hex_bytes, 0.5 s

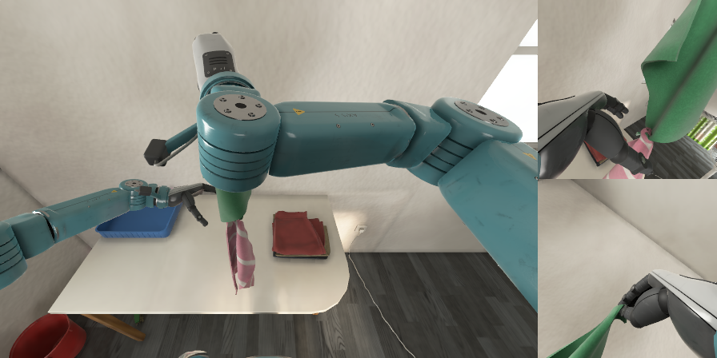R -89 110 367, -18 53 83, -12 -85 52, 0, tips 15 46 121, 22 55 126, 6 54 124. L -157 468 385, 80 42 -43, -48 1 -88, 90, tips 15 6 124, 21 -100 125, 4 -99 125. Base. Head 0 42. Camera 1011, 0 67 74, 100 0 0

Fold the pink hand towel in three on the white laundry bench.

8097EE7E28008667BFFFF8008008008008008008008008007EA76E7CA5FF8018EA0FF800800800800800800800800800800800800800800
